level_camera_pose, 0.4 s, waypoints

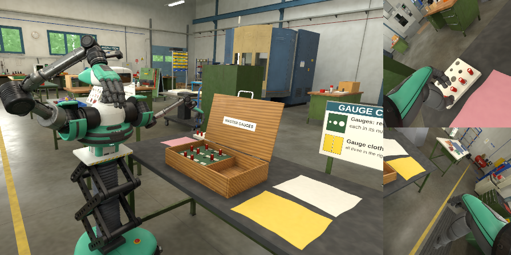R -276 133 854, 0 100 0, 75 0 -66, 96, tips 15 -12 123, 21 106 124, 4 106 125, -13 107 122, -28 104 102. L 69 431 1834, 0 100 -1, -92 -1 -38, 26, tips 15 -27 124, 23 -67 125, 6 -67 125, -10 -40 66, -22 -39 59. Base. Camera 573, 1 25 97, 100 -3 0
R431533464500600500575500434096t500500500i500500500m500500500r500500500l500500500 L517608708500600499408499462026t500500500i500500500m500500500r500500500l500500500 B500500500

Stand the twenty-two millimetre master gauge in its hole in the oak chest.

L516622728500600499418500443026i500500501m500501500
